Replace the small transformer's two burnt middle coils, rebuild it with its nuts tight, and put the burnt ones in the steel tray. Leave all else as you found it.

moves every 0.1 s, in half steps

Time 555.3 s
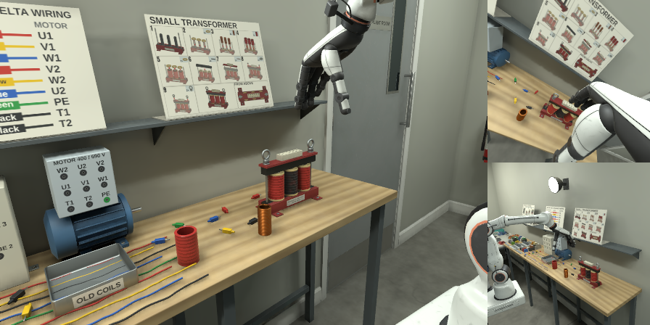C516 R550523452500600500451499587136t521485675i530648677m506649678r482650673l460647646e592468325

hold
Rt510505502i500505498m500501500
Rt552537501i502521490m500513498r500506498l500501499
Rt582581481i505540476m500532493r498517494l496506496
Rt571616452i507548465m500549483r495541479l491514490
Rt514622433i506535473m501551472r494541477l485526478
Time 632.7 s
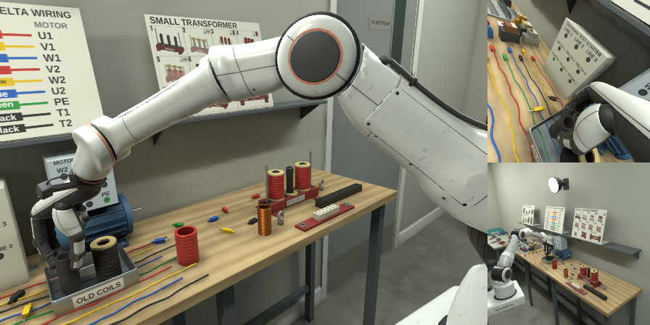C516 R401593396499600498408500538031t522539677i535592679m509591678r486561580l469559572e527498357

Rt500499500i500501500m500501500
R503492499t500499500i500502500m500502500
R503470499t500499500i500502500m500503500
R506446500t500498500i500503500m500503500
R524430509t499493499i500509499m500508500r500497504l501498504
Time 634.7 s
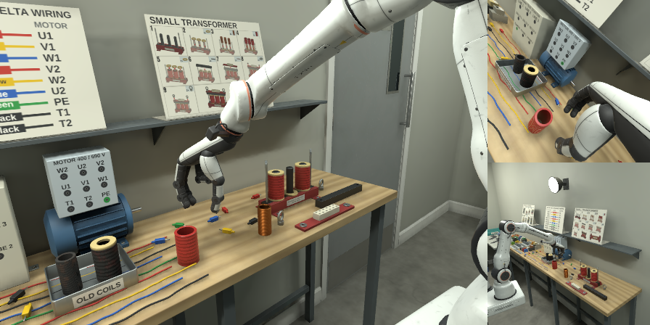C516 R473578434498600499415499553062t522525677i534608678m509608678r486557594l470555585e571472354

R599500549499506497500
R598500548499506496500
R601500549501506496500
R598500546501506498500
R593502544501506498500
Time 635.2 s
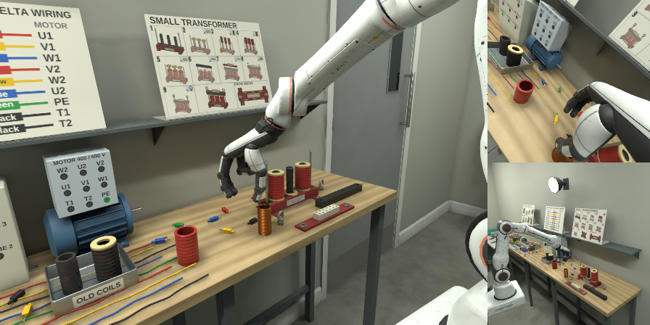C516 R500579447498600500419499558062t522525677i534608678m509608678r486557594l470555585e579470353

R579506539501506498500
R553516525
R528528512501502496500
R509522503
hold
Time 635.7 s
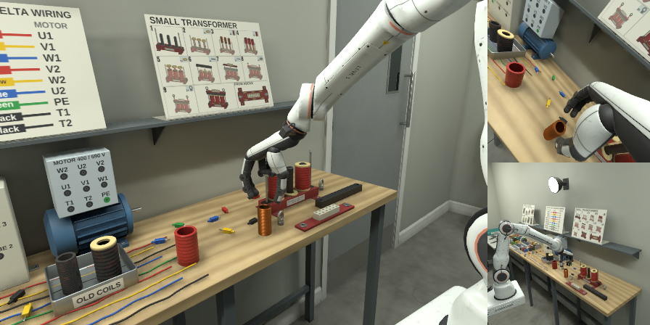C516 R513583454499600500421500561062t522525677i534608678m509608678r486557594l470555585e581470355

R501498498
R503498499500500500500
hold
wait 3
R501500498
hold
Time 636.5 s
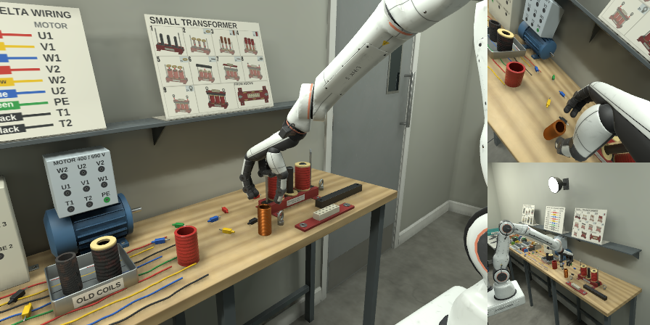C516 R513583454500600500421500561062t522525677i534608678m509608678r486557594l470555585e580470355

hold
R501498498
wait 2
R501522498t500505500i500495500m500495500
R501546498
R501554498i500495500m500495500
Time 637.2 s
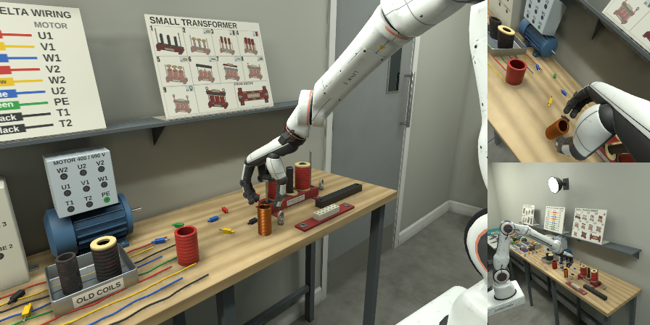C516 R512589453500600500421500561055t522528677i534604678m509604678r486557594l470555585e579471358

R500544500t500504500i500495500m500495500
R501526498i500495500m500495500
Rt499504500i500494500m500495500
Rt499504500i500494500m500495500
Rt500504500i500494500m500495500
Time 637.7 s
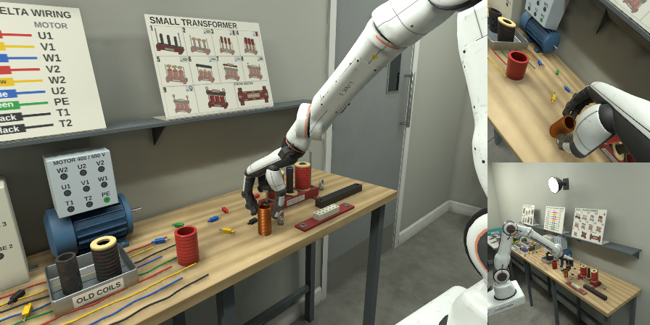C516 R512595453500600500421500561042t521533677i534596678m509597678r486557594l470555585e578472361

Rt500504500i500494500m500495500
Rt500504500i500498500m500495500
Rt500505500i500500499m500495500
Rt500501500m500499500
Rt501508498i499493499m500496498r500500498l500500499
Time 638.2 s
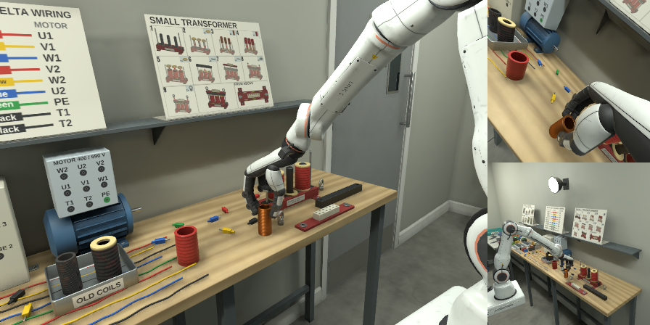C516 R512595453500600500421500561034t521538677i534593678m509592679r486557594l470555585e578472361

Rt501515496i499489498m499492496r500500496l501500496
Rt501517496i499489498r500500496
Rt501517496m499491497r500500496l501501496
Rt502518496i498490498r500500496l501501496
R501488498t502518495r500500496
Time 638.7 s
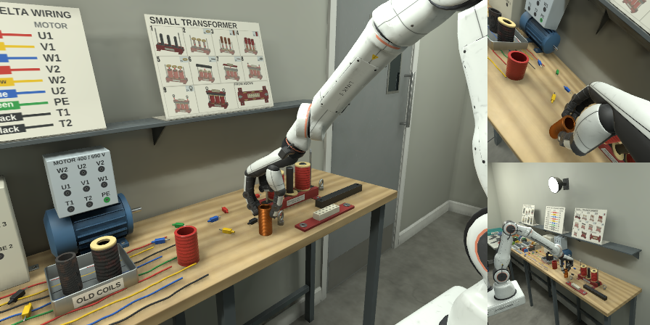C516 R512595453500600500421500561030t521539677i534590678m508590677r486557588l470556579e578472361

R502472501t502519495i498490497r500501496l500501497
R509450510500502500500t502520495i498489497r500501496l500501497
R522432523500504500500t502522494i498487496m500490496r500501496l500501497
R533426537500508500500t502524493m500489496r499501496l500501497
R544426548500510500500
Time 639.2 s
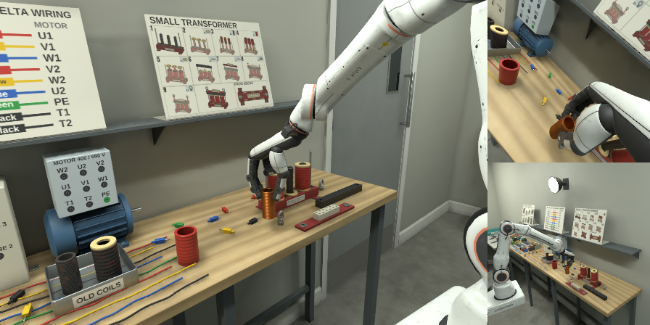C516 R516582458500600500423500563030t521539676i534591678m508590678r486558582l470558574e581471357

R549430554500510500500r499502498l500501498
R550430556500510500500l500501499
R548432556500510500500
R545434557500510500500r500502499
R543436562501510498500
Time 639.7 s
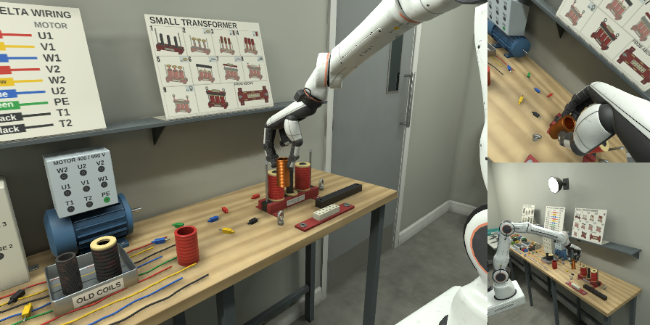C516 R529563474499600500429499570030t521539676i534591678m508590678r486560580l469559573e583471359

R541442568501510498500
R535452579503510499500
R529468585502510501500
R519482590502510501500
R512496585503510499500
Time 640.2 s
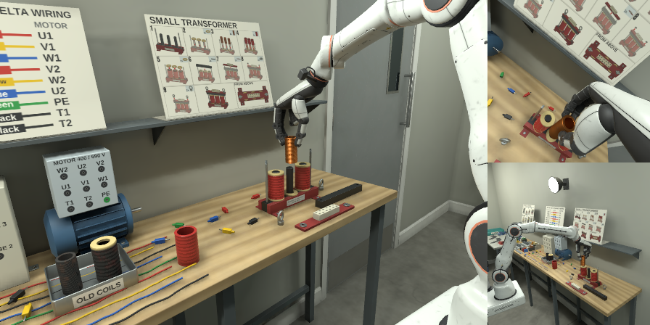C516 R537553496499600500436500577030t521539676i534591678m508590678r486561580l469559573e583477374

R504514559503506499500
R503526533502504501500
R502524513
R499516502
hold
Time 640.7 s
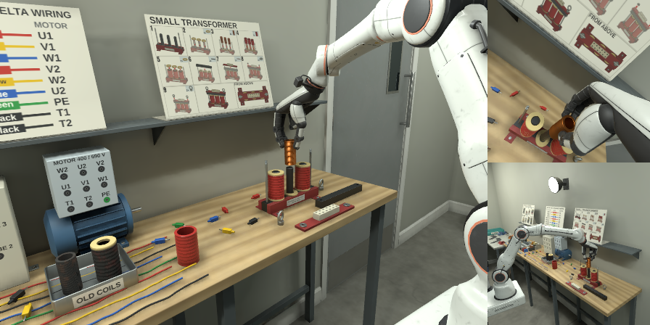C516 R538559506499600500439500579030t521539676i534591678m509590678r486561580l469559573e581482382

R499498496
R501496496503500499500
hold
R501496498
R501498498
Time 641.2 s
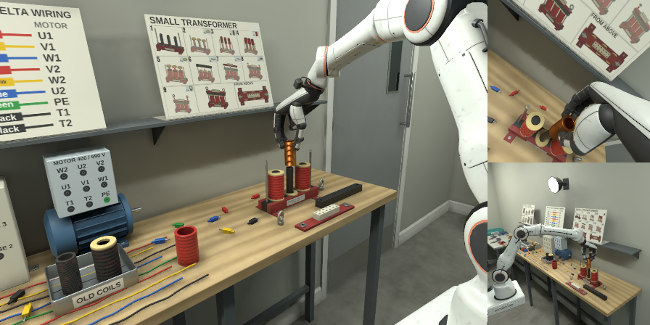C516 R538559506500600501439499579030t521539676i534591678m509590678r486561580l469559573e581481381

R500502500499500504500
R502508501498500506500
R504514501
R501518498499500502500
R499530497
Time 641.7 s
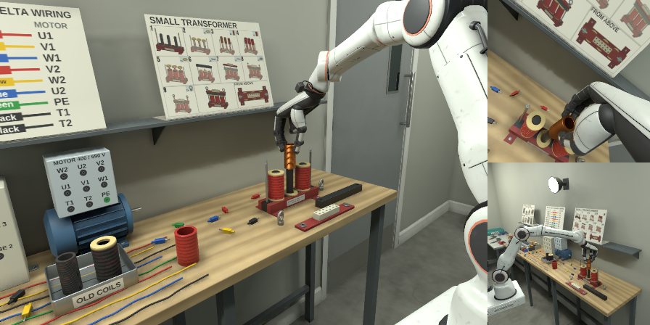C516 R538563506497600499439499579030t521539676i534591678m509590678r486561580l469559573e582482383

R501544498
R501554498
R501558496t503524493i498486495
R501554496
R501548498
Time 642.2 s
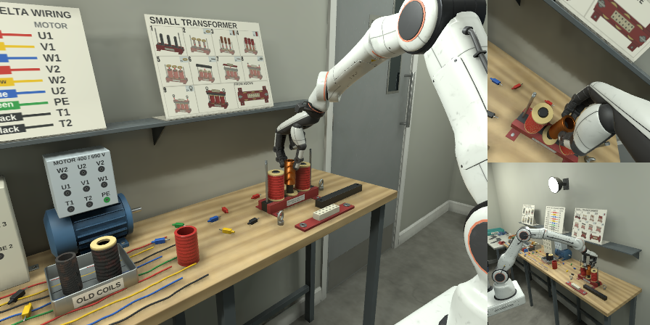C516 R538578506497600499439499579030t521539676i534590678m509590678r486561580l469559573e581484386

R501536498
R501524498
R501508498
hold
hold
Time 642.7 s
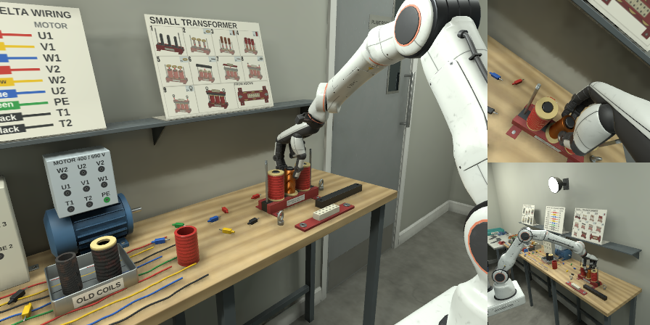C516 R538584506497600499439499579030t521539676i534590678m509590678r486561580l469559573e581485388

hold
R501500498t501512497i499493498m500495498
Rt501500500i500499500m500499500
Rt500499500i500501500m500501500
R501496498t500499500i500502500m500502500
R501476498t500499500i500502500m500503500
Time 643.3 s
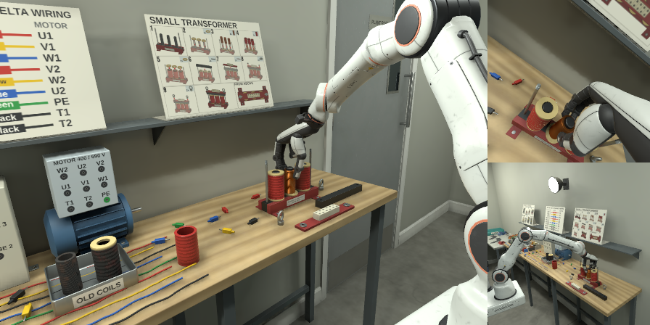C516 R538584506497600499439499579034t521537677i535593678m509592678r486561580l469559573e581485388

R501448496t500498500i500503500m500503500
R499418491t500492500i499509500m500510500r500499502l501498503
R493404483t500487500i499514500m500514500r500497509l501496505
R480410461t500484500i499517500m500517500r500499507l501497508
R467428437t500486500i500515500m500515500r500499504l500499504
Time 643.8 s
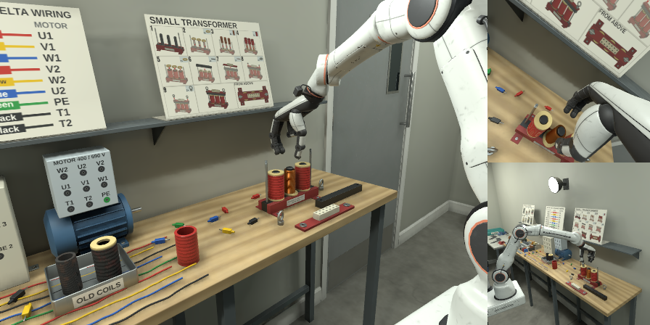C516 R535562500497600500439498579066t521522677i534610678m509610678r486559587l469555579e581480379

R458454417t500492500r500500503l501500502
R451478406t500497500l501500502
R445496404r500500503l501499503
R441506409499500497500r500500503
R436512413r500500503l500500503
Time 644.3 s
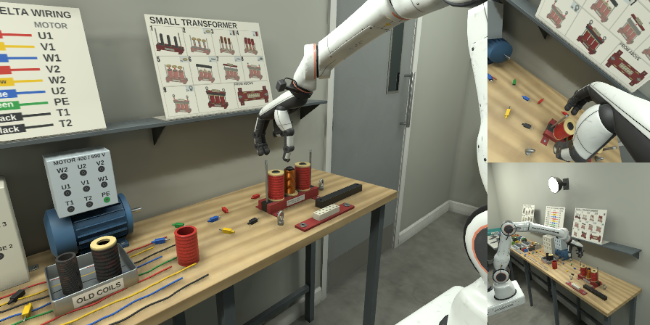C516 R520559475498600501439498580078t521517677i534616678m509616678r486558591l470555582e581471360

R432514418
R428518421r500499502
R425522424
R423522430
R423524432498500499500
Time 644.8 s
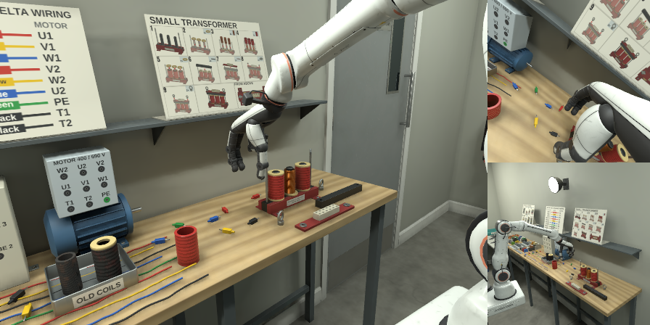C516 R500565455499600500439499580078t521517677i534616678m509616678r486557594l469555584e580469351

R423524432
R421526431500498500500
R421526431
R421526431
R421524431
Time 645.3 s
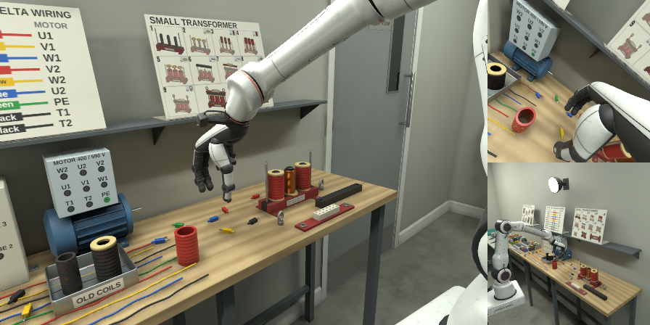C516 R478573436500600500439499579078t521517677i534616678m509616678r486557594l469555584e575470349

R424524432
R429526436500500500500
R437528443
R460530464
R483532483
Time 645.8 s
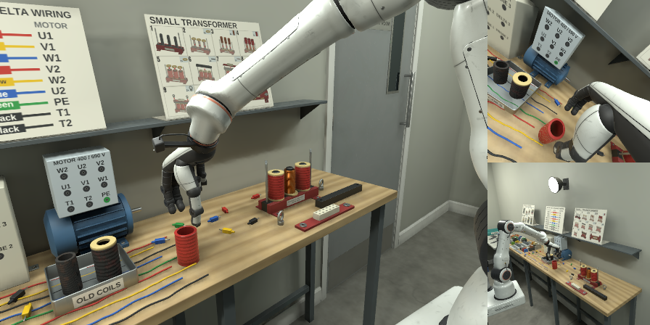C516 R461581422501600501439500579078t521517677i534616678m509616678r486557594l469555584e566472350

R498520495
hold
hold
hold
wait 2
R504496501
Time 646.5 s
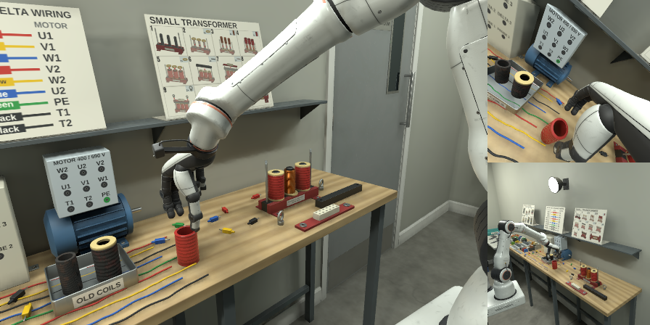C516 R461583422500600500439500579078t521517677i534616678m509616678r486557594l469555584e564473350

hold
hold
R504498499
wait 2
R503516499t500505500i500495500m500495500
R503534499
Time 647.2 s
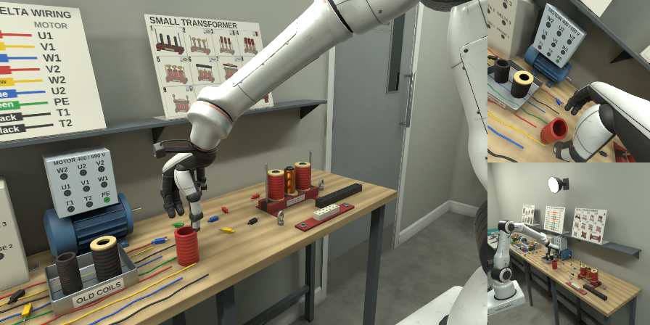C516 R461584422500600500439499579077t521517677i534615678m509616678r486557594l469555584e564473351

R501544498t500505500i500495500m500495500
R501538498t500504500i500495500m500495500
R503536497t500504500i500495500m500495500
R503530499t500504500i500494500m500495500
R503516499t500504500i500494500m500495500
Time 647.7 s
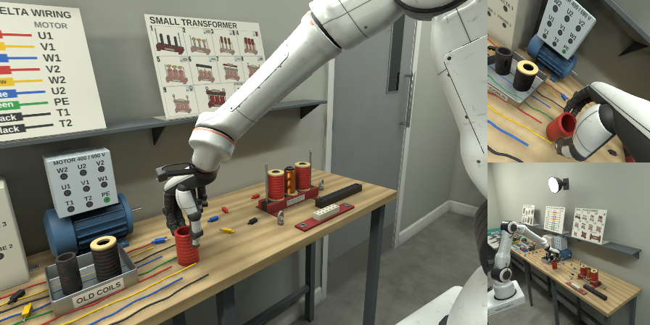C516 R461595422500600500439500579061t521525677i534606678m509607678r486557594l469555584e560475353

Rt500504500i500494500m500495500
Rt500504500i500494500m500495500
Rt500504500i500499500m500495500
Rt500504500m501500500
Rt500501500i500498500m500499500
Rt500509498i499493498m500495498r500500498l501501499
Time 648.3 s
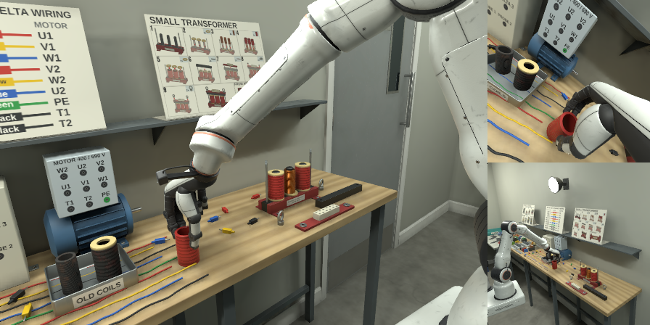C516 R461595422500600500439500579050t522530677i534601679m509602678r486557594l470555584e559475353

Rt501518496i499488498m499490497r500500496l501501496
Rt502525494i498486497m500487496r500500496
Rr500500496l501501496
Rt502525494i498486497m500488496r500500496l501501497
R502486501r500500496l501501497
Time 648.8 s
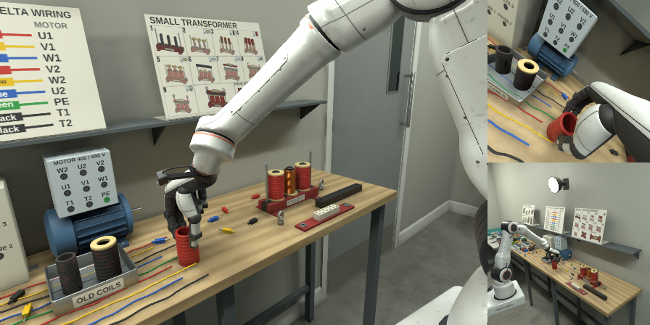C516 R461596422500600500439500579046t521531676i534599678m509599678r486557587l470557579e559475353

R506472502r500501496l500501497
R521452512r500501496l500501497
R540436525
R560438539r499501496l500501497
R577448547
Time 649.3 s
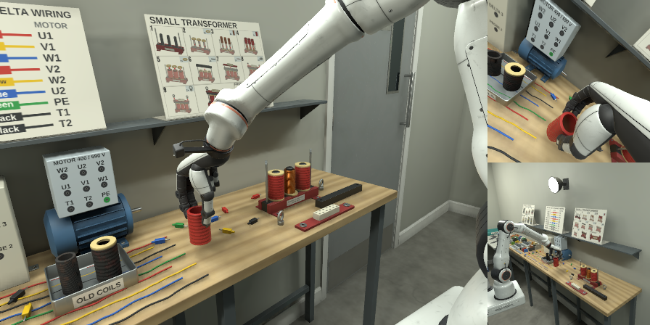C516 R471583428500600500439499579046t521531676i534599678m509599678r486559582l470559574e568472351

R584456551
R583454553r500502498l500501499
R585454552
R584456551
R585456552
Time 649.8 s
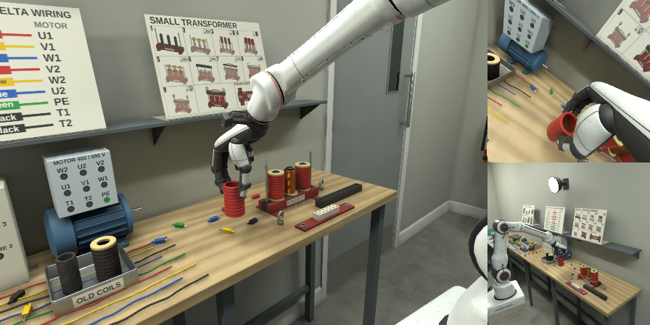C516 R494572443499600500439499579046t521531676i534599678m509599678r486560579l469560573e579469347

R585454554
R584454551
R584456551
R582458557
R578460562
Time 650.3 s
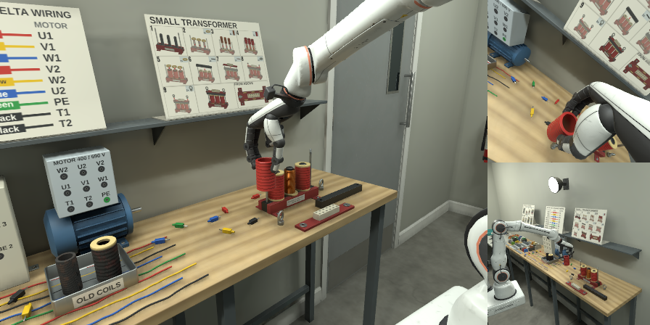C516 R516561458499600500439499579046t521531676i534599678m509599678r486560579l469560573e584468346

R571466568
R568472577
R557480584
R548484592
R540490595
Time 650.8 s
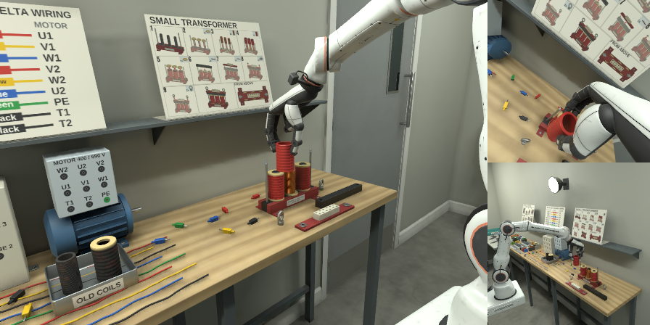C516 R531555482500600500439500579046t521531676i534599678m509599678r486560579l469560573e583471359

R533494597
R528496595
R527498590
R519514564
R512526538
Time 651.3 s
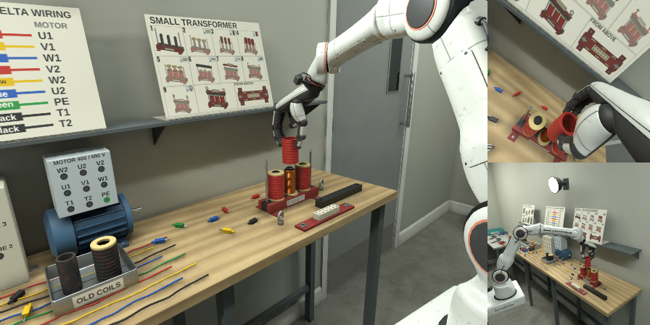C516 R538558504500600499438501579046t521531676i534599678m509599678r486560579l469560573e581480380

R503524514
R501512503
R499504497
hold
R499496496502500501500
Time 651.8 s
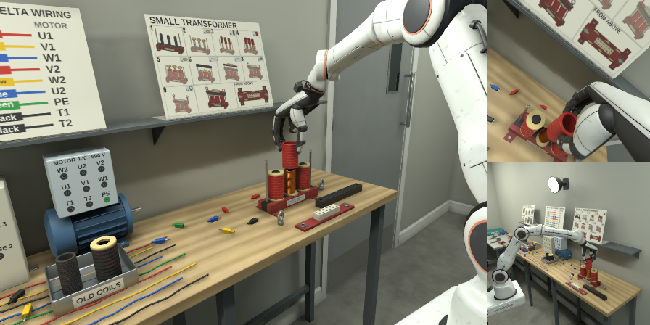C516 R538561506500600501439499579046t521531676i534599678m509599678r486560579l469560573e581482382

hold
hold
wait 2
Rt504525495m500488497r499501500
R499496497
hold
